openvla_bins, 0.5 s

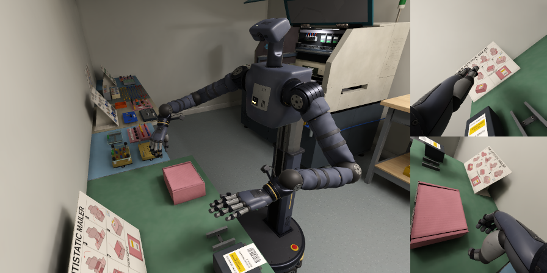R -219 84 1193, 5 91 41, -32 41 -86, 49, tips 15 15 125, 21 79 125, 4 79 125, -12 80 121, -27 81 109. L 95 269 752, -46 85 25, 83 31 46, 29, tips 55 -104 74, 26 -143 97, 4 -153 102, -17 -145 97, -40 -123 85. Base. Camera 1613, -5 -89 -45

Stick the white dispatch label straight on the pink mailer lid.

128 128 129 128 128 128 131 128 128 128 128 128 128 128 128 128 128 128 128 128 128 128 127 127 128 128 128 128 78 128 128 128 128 128 128 128 128 128 128 128 128 128 128 128 108 127 146
